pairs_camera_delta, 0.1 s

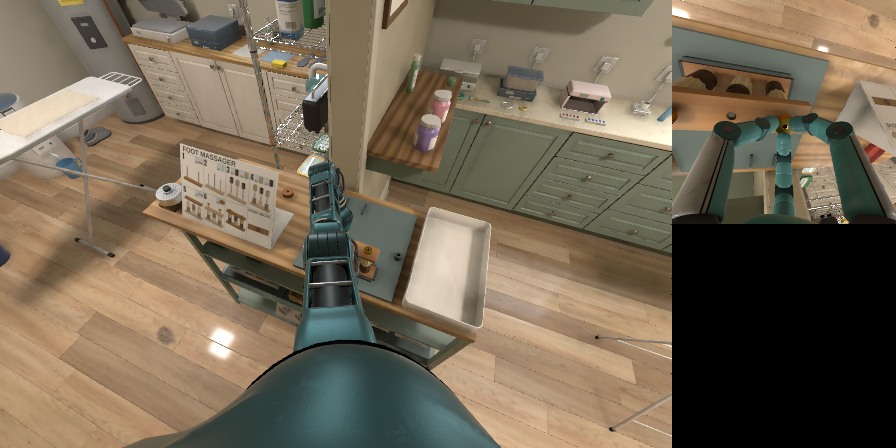R -16 33 881, -15 48 86, -73 -64 23, 14, tips 0 -17 152, 14 8 150, -11 7 150. Base. Camera 888, 0 -61 -79

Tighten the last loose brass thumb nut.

position x=-3 y=+2 z=+1 rotation rx=-0.5 ry=+18.8 rz=+25.3 grip=-14 thumb thumb_x=+0 thumb_y=+23 thumb_z=-13 index index_x=-24 index_y=-14 index_z=-17 middle middle_x=+23 middle_y=-13 middle_z=-16 | base forward=+0 left=+0 turn_left=+0.0
